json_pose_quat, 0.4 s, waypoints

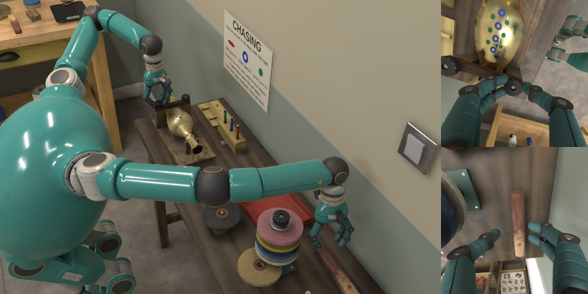R 610 -572 99, 0 -19 -98, 100 -7 1, 46, tips 0 -32 145, 12 31 146, -12 31 147. L 400 210 130, 1 0 -100, -96 -27 -1, 21, tips 0 20 144, 12 -18 146, -12 -20 146. Base. Camera 3 -1144 1092, 33 69 -64, 90 -43 1
{"right": {"position": [0.610, -0.572, 0.099], "rotation": [0.069, 0.728, 0.678, -0.065], "gripper": 0.046, "thumb": [0.000, -0.032, 0.145], "index": [0.012, 0.031, 0.146], "middle": [-0.012, 0.031, 0.147]}, "left": {"position": [0.400, 0.210, 0.130], "rotation": [0.001, -0.797, 0.604, -0.005], "gripper": 0.021, "thumb": [0.000, 0.020, 0.144], "index": [0.012, -0.018, 0.146], "middle": [-0.012, -0.020, 0.146]}, "base": [0.000, 0.000, 0.000]}

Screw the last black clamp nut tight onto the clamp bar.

{"right": {"thumb": [0.000, -0.033, 0.145], "index": [0.012, 0.031, 0.147]}, "left": {"position": [0.399, 0.213, 0.131], "rotation": [0.004, -0.474, 0.880, 0.000], "gripper": 0.007, "thumb": [0.000, -0.010, 0.129], "index": [0.012, 0.004, 0.136], "middle": [-0.012, 0.005, 0.136]}}
